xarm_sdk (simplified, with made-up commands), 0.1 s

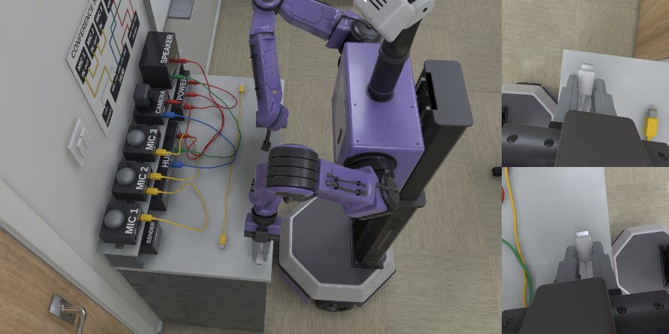R 312 -155 52, 2 -50 -87, -100 -4 0, 20. L 323 300 50, 4 50 -87, 100 -8 0, 20. Base. Camera 308 730 1271, 4 -50 -86, -100 -6 -1
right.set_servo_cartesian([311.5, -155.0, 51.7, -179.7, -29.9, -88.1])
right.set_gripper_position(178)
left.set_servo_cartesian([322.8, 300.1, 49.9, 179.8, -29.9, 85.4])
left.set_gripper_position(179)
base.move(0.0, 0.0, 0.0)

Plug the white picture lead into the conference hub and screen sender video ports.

right.set_servo_cartesian([338.1, -129.7, 87.5, -180.0, -29.9, -76.8])
right.set_gripper_position(0)
left.set_servo_cartesian([351.2, 299.6, 77.7, 180.4, -29.8, 73.9])
left.set_gripper_position(4)
